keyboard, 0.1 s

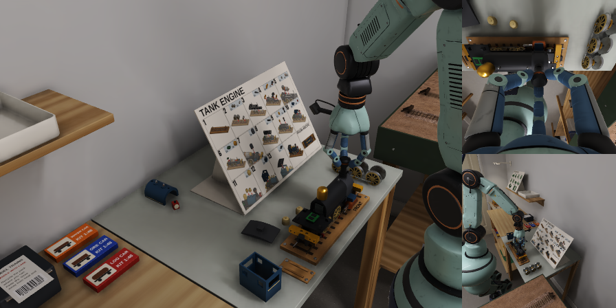R 259 587 918, 0 100 0, 92 0 38, 22, tips 0 -19 146, 17 10 146, -16 9 146. Base. Camera 744, -2 52 85, 100 3 0

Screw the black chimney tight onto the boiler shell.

> f1 e11 x15
